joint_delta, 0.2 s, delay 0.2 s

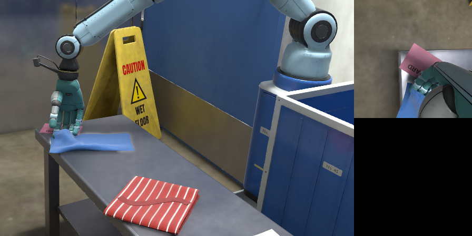R joints -65 50 36 43 13 49 95, 527 793 41, -57 46 -68, 53 -42 -74, 60, tips 18 13 148, 25 93 149, 5 88 147, -15 96 145, -33 100 130. Camera -747 1299 652, 74 -56 -37, -58 -81 9

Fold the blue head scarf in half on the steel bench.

R513548463458499533493517t500499500i500510499m500523500r500503499l500502500
